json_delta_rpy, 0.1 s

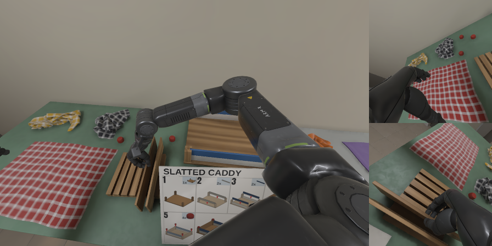R 386 -6 101, -24 -24 -94, 41 85 -32, 4, tips 15 38 124, 21 57 125, 4 57 125, -13 56 122, -28 55 109. L 401 339 313, 0 0 -100, -98 17 0, 96, tips 15 12 123, 21 -106 124, 4 -106 125, -13 -107 122, -28 -104 102. Base. Head -25 45. Camera 66 -32 627, 64 -30 -71, -42 -91 0

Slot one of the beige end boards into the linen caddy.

{"right": {"position": {"x": 0.5, "y": 0.0, "z": 3.1}, "grip": 0.00}}
